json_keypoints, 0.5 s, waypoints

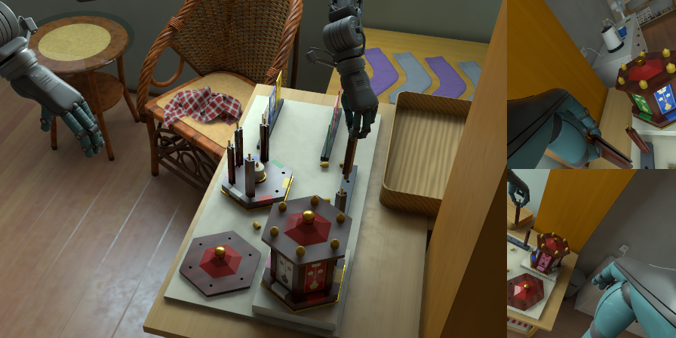R 502 -345 488, 1 -1 -100, 87 50 0, 96, tips 15 -12 123, 21 106 124, 4 106 125, -13 107 122. L 617 254 288, 10 -3 -99, -96 24 -11, 6, tips 15 -35 124, 23 -55 125, 6 -55 125, -10 -43 56. Base. Camera 1364 -538 1165, -61 41 -68, 57 82 -1
{"right": {"points": [501.1, -344.7, 607.9, 451.6, -374.1, 487.7, 552.4, -316.6, 488.1], "thumb": [15.0, -12.1, 123.1], "index": [21.1, 105.7, 124.2], "middle": [4.0, 106.3, 125.3], "ring": [-12.5, 106.7, 121.6]}, "left": {"points": [604.2, 256.7, 407.0, 604.2, 256.8, 286.3, 629.1, 250.5, 289.0], "thumb": [15.1, -34.5, 124.0], "index": [23.5, -55.4, 125.4], "middle": [6.3, -55.4, 125.2], "ring": [-9.9, -42.7, 55.8]}, "base": [0.0, 0.0, 0.000]}

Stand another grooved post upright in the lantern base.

{"right": {"points": [500.8, -344.5, 607.2, 451.1, -373.9, 487.1, 551.8, -316.4, 487.4], "thumb": [14.9, -12.0, 123.1]}, "left": {"points": [529.5, 242.8, 390.5, 532.3, 244.0, 270.1, 550.0, 252.9, 272.3], "thumb": [15.9, -51.4, 118.2], "index": [22.5, -47.4, 122.4], "middle": [6.0, -46.4, 121.1], "ring": [-9.9, -43.6, 55.9]}, "base": [0.1, 0.0, 0.000]}
